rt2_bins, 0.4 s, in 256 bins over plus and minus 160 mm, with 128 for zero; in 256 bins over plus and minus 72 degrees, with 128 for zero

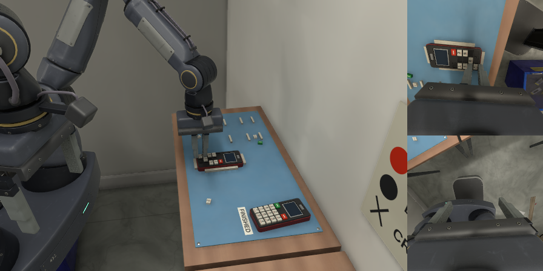R 282 -121 217, 0 0 -100, 0 -100 0, 110. L 427 243 30, -1 0 -100, -96 -30 1, 13. Base. Camera 559 -406 533, -15 81 -56, 99 17 -3

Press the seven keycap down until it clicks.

0 130 129 127 128 128 128 0 127 142 156 128 128 124 204 128 128 128
